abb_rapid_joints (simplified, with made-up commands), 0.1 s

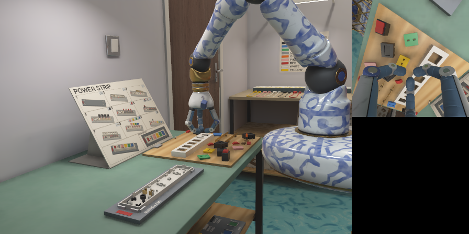R joints -54 40 -62 120 48 50 -36, 446 36 84, 0 0 -100, 100 0 0, 17, tips 0 -18 132, 13 8 132, -14 8 132. Torso joints 499. Base. Camera 10 1021 348, 47 -86 -19, -88 -47 -4
MoveAbsJ [-54.5,39.7,-61.6,120.2,47.7,49.6,-35.8], v10, fine, tool0;
g_MoveTo 16.8;
Set_thumb [0.0,-18.1,132.4];
Set_index [13.3,7.7,132.3];
Set_middle [-13.6,7.9,132.3];
Set_torso [499.1];
Set_base [0.0,0.0,0.0];

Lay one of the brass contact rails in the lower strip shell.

MoveAbsJ [-46.4,39.7,-61.7,120.3,47.7,49.6,-43.9], v400, fine, tool0;
g_MoveTo 16.6;
Set_thumb [0.0,-16.0,132.5];
Set_index [14.5,8.0,132.6];
Set_middle [-14.8,8.2,132.6];
Set_base [0.2,-0.1,0.0];
